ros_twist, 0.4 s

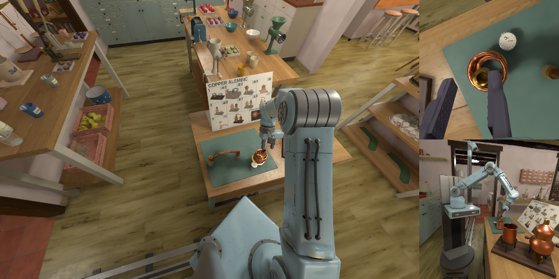R 434 291 923, -32 -39 -86, -77 64 0, 36. Camera -12 234 1549, 37 38 -84, 72 -70 0

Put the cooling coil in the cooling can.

twist: {linear: {x: 0.002, y: -0.001, z: -0.053}, angular: {x: 0.00, y: 0.00, z: -0.02}}
gripper: {position: 0.036}
